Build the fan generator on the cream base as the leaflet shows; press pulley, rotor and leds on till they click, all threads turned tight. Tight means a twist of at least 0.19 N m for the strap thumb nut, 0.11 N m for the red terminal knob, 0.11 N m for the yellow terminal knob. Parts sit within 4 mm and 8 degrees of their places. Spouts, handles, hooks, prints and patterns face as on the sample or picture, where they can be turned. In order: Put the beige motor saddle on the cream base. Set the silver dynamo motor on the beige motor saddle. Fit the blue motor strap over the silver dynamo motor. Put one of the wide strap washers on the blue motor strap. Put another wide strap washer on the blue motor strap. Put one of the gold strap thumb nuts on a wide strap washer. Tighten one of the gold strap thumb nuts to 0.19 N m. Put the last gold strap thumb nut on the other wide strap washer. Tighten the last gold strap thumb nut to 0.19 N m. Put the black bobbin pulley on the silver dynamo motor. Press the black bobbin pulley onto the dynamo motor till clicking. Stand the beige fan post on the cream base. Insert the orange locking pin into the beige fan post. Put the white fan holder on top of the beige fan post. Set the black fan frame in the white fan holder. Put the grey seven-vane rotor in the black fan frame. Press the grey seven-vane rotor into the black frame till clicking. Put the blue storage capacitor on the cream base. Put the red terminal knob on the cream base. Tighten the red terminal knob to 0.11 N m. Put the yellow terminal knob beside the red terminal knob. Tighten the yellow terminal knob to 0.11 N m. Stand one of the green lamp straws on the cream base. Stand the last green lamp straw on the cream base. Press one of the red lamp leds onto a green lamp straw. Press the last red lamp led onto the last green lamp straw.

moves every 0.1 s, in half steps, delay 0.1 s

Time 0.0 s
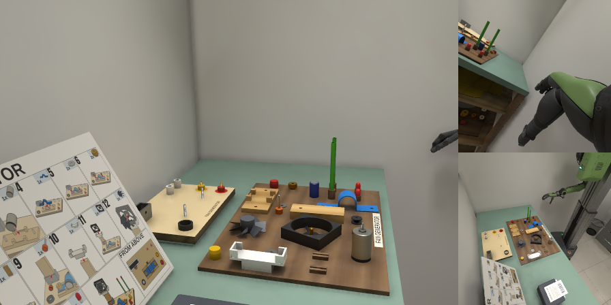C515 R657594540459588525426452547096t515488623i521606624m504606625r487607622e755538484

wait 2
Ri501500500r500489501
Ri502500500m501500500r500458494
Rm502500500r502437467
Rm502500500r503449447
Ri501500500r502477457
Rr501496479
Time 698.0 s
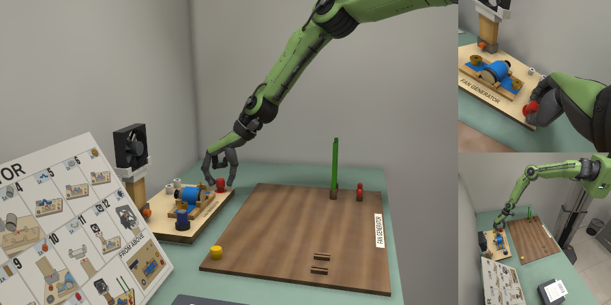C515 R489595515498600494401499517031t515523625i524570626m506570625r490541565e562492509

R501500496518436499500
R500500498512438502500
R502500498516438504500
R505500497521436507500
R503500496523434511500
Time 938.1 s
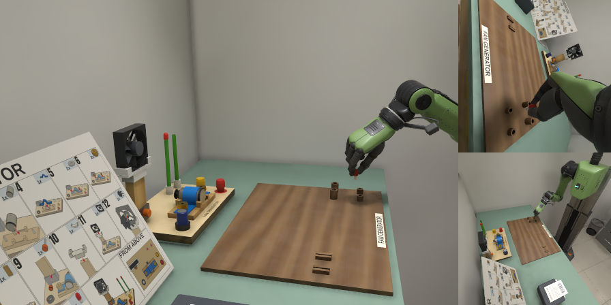C515 R573586495481591537412500453000t515537624i516560625m507545563r490543556e666569511

B500500576
B500500574
B500500568
B500500560
B500500548
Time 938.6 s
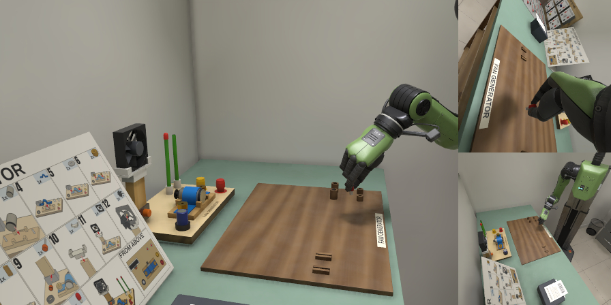C515 R564586470472591531426500433000t515537624i516560625m507545563r490543556e651569509

B500500534
B500500518
hold
R502500502
hold
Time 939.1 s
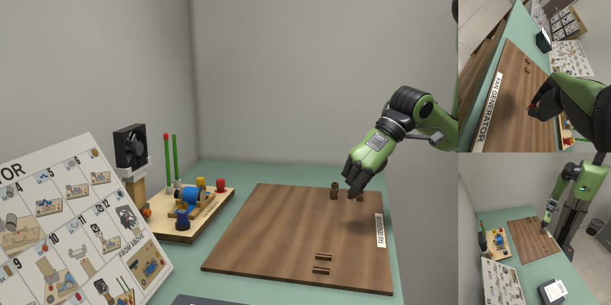C515 R564586464470591529431500428000t515537624i516560625m507545563r490543556e647569508

hold
hold
R476496513508500503500
R450492525513500508500
R424486538519500511500
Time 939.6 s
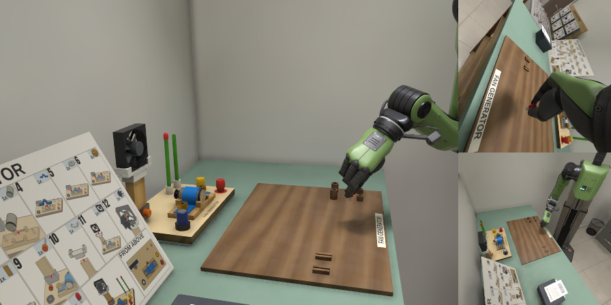C515 R559585466468589533431502428000t515537624i516560625m507545563r490543556e642568511

R413482544521502511500t503516494i502484494
R410476548521506509500
R410474550519510509500
R408474550517514508500
R406474551515516506500
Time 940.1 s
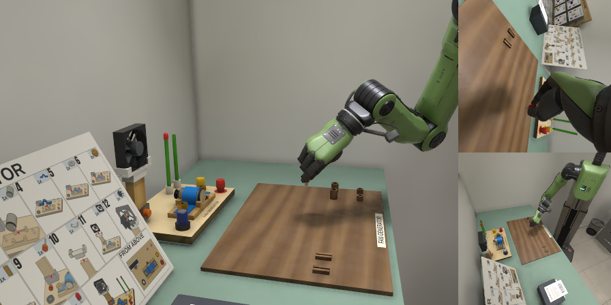C515 R536579479464579550426508433000t516537624i516559625m507545563r490543556e619564518

R406474551512520504500
R406472551508522503500
R408472552506526503500
R408470554502528500500
R406472553500530500500
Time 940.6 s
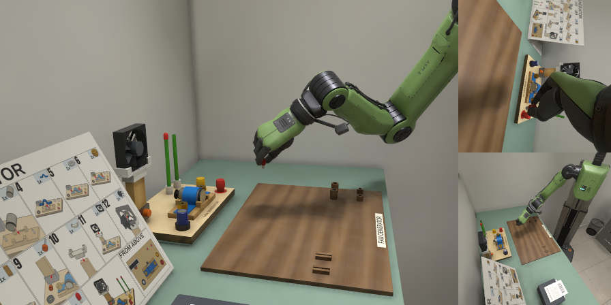C515 R510572494477575562412511454000t517537624i516559625m507545563r490543556e598558517

R406472553496530499500
R406470551494530499500
R408470552490530499500
R408470554488530500500
R405470555486530502500
